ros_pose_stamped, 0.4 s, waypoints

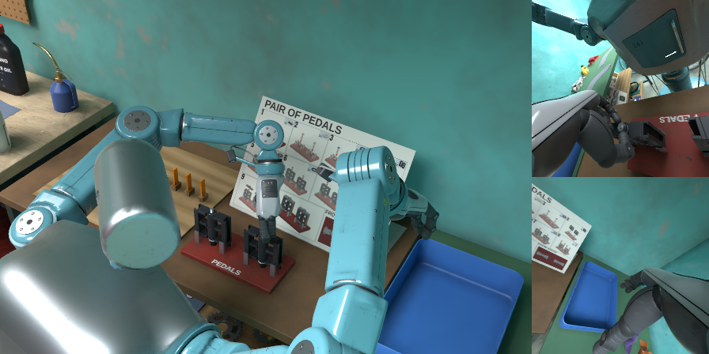R 422 -340 361, 0 0 -100, 97 -26 0, 96, tips 15 -12 123, 21 106 124, 4 106 125. L 499 8 114, 0 1 -100, 69 72 1, 10, tips 17 -29 106, 18 -66 107, 7 -43 72. Base. Camera -293 -671 1067, 61 52 -60, 66 -75 1
right_pose: {position: {x: 0.4222, y: -0.3401, z: 0.3606}, orientation: {x: -0.793, y: -0.609, z: -0.001, w: 0.001}}
right_gripper: {position: 0.0960}
right_thumb: {thumb_x: 0.0150, thumb_y: -0.0121, thumb_z: 0.1231}
right_index: {index_x: 0.0212, index_y: 0.1056, index_z: 0.1242}
right_middle: {middle_x: 0.0040, middle_y: 0.1063, middle_z: 0.1253}
left_pose: {position: {x: 0.4989, y: 0.0080, z: 0.1144}, orientation: {x: -0.372, y: -0.928, z: -0.005, w: 0.000}}
left_gripper: {position: 0.0099}
left_thumb: {thumb_x: 0.0174, thumb_y: -0.0293, thumb_z: 0.1060}
left_index: {index_x: 0.0180, index_y: -0.0656, index_z: 0.1074}
left_middle: {middle_x: 0.0066, middle_y: -0.0428, middle_z: 0.0716}
base: {forward: 0.0000, left: 0.0000, turn_left: 0.000}

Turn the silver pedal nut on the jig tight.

right_pose: {position: {x: 0.4219, y: -0.3401, z: 0.3610}, orientation: {x: -0.793, y: -0.609, z: 0.000, w: 0.000}}
right_thumb: {thumb_x: 0.0150, thumb_y: -0.0120, thumb_z: 0.1231}
left_pose: {position: {x: 0.4999, y: 0.0085, z: 0.1165}, orientation: {x: 0.061, y: -0.998, z: -0.001, w: -0.002}}
left_gripper: {position: 0.0103}
left_thumb: {thumb_x: 0.0174, thumb_y: -0.0290, thumb_z: 0.1060}
left_index: {index_x: 0.0179, index_y: -0.0657, index_z: 0.1073}
left_middle: {middle_x: 0.0066, middle_y: -0.0436, middle_z: 0.0733}
